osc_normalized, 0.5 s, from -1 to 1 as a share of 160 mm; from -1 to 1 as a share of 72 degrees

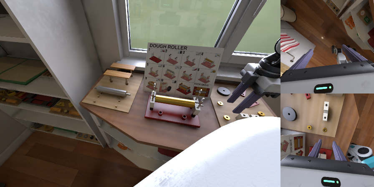R 190 -536 1000, 1 0 -100, -77 64 0, 47. L 359 340 1063, 0 0 -100, 13 -99 0, 128. Head -30 45. Camera 140 -40 1362, 61 -35 -71, -50 -87 0

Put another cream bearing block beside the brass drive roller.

[-0.343, -0.552, -0.227, -0.001, 0.001, 0.014, 0.26, 0.000, 0.000, 0.000, 0.000, 0.000, 0.000, -1.00, 0.000, 0.000]
